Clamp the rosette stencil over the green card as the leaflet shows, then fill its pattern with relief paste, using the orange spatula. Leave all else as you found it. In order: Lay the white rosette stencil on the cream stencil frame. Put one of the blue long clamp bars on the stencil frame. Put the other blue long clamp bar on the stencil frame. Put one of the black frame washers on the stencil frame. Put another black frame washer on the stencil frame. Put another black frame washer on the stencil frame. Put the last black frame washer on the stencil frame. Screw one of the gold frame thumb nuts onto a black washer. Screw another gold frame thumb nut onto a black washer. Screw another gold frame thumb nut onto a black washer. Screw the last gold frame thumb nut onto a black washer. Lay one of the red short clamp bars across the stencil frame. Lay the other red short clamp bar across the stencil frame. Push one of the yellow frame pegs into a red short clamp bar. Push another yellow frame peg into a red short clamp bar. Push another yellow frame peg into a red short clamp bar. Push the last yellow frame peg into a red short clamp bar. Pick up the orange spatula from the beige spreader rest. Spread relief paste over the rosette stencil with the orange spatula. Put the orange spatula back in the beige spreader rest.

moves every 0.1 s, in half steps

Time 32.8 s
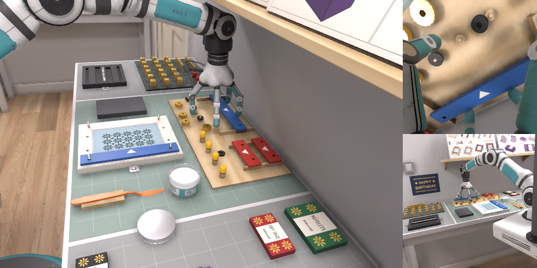C533 R518608455504600501595496531126t500430647i612464630m542557647r457558647l389464631e432524400

R506500500t500514500i494502505m491488500r508489500l506502505
R506500500i494502505m493491500l507502506
R506500500t500509499i494502505m494492500r507492500l506502505
R506500498t500507499i494502504m494492499r506492499l506502505
R506500498t500510498i494502504m492490498r508490498
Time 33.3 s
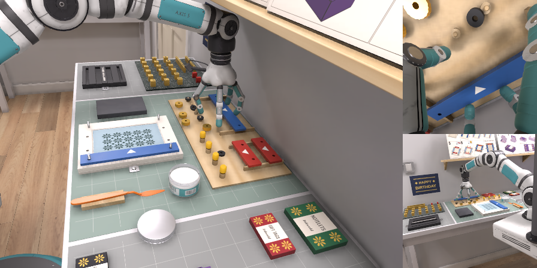C533 R520608456504600501595496531095t500447647i602467638m533545647r466546647l398467639e433527400

R504500501502500499500t500513498i494502504m491488498r509488498l503501502
R504500501t500513497i493502504m492489498r508489498
R506498500t500498501i514495489m502502501r499501501l487496489
R506498500t500494502i512496491m502503501r499502501
R506498500t500497502i514495489m500501501r500500501
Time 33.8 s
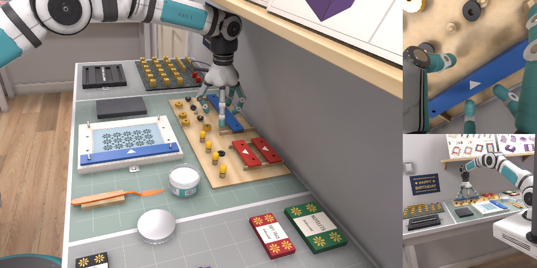C533 R522608456504600502595495531077t500455646i606465635m528538646r472538646l392465634e435529401

R506498500i506498495m499498500r501499500
R506498500t500507499i501500500m496495499r504495499l502500501
R504498501t500501500i502500499m499499500r501499500l499500499
R506496500t500503501m498497501r503497501
R506496500499500498500t500503501m498497501r502497501
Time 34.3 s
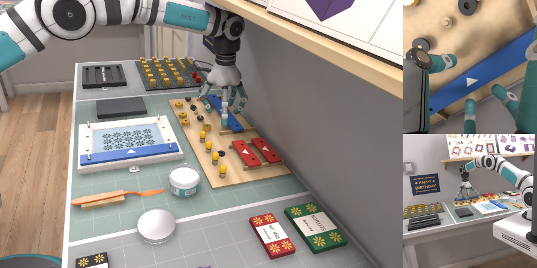C533 R524608457504600502595495531070t500458646i612464630m525535646r475535646l388464630e436531401

R506498500t500505500m497496500r503495500
R505498503t500505500m496494500r504494500
R506498500t500505500m497496500
Rt500505500m497496500r503496500
Rt500502500m499498500r501498500
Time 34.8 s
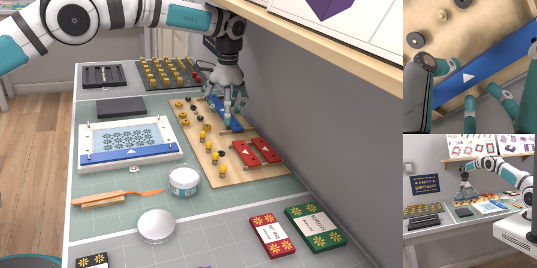C533 R526608458505600501595495531054t500466647i613464629m521528647r479528647l387464629e437533402

Rt500505499i498500501m497496499r503496499l501500501
Rt500501500i500499500m499499500r501499500l500499500
Rt500502500i500500499m499499500r501498500
R497502499501498502500t500506498i497501502m497495498r504495498l503501503
R497506499499498504500t500501500i501500500m500499500r501499500l500501500
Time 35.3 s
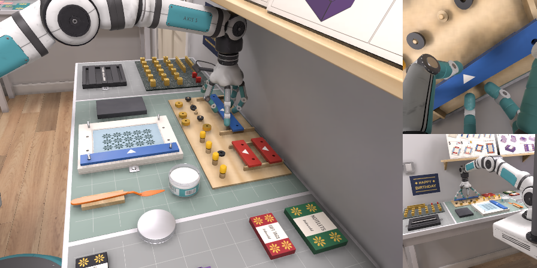C533 R525609458504600501595496532042t500472645i610464631m518524645r483524646l389463630e437534402

R499508496499498504500t500498501l499500499
R499506498499498503500t500499501m500501501r500501501
Rt500504501m498498501r502497501
R497502499t500508500m496494500r504494500
Rt500505500m494492500r503496500
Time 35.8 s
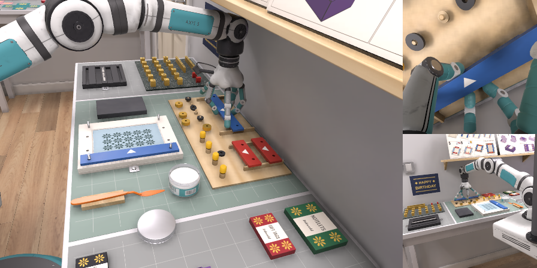C533 R525610458502600500595498532038t500474647i613463629m516522647r484522647l387463629e438536403

Rt500500499m497496500r500499500
Rt500504498i499500501m499499499r502497499l501500501
Rt500509496i495502504m499497497r504494497l504501504
Rt500511495i494502505m498495496r504493496l506502505
R497494497501498502500t500509497i494502505m498495497r503494497l506502505
